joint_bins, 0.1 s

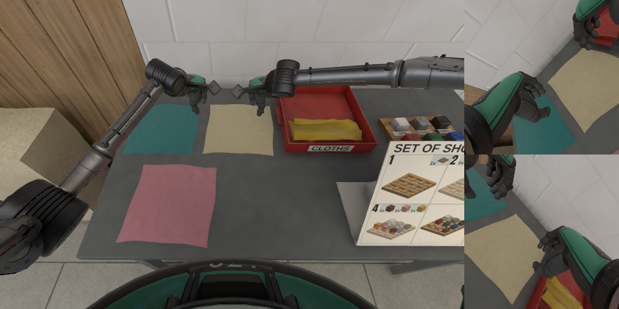R joints 89 29 -114 84 46 -41 68, 595 -80 151, 10 -2 -99, 96 26 9, 32, tips 15 23 124, 21 70 125, 4 70 125, -13 71 122, -28 73 109. L joints 36 19 -35 86 20 -65 20, 595 101 157, 10 1 -100, -97 24 -9, 31, tips 15 -24 125, 21 -70 125, 4 -70 125, -13 -70 122, -27 -73 109. Torso joints 391. Base. Head 0 54. Camera 80 -2 620, 58 0 -82, 0 -100 0

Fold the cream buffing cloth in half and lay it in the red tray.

127 130 128 129 126 129 129 85 128 128 128 128 128 128 128 128 128 128 128 128 128 128 128 127 127 127 128 126 129 129 84 128 128 128 128 128 128 128 128 128 128 128 128 128 128 128 128 128 128 128 128 128
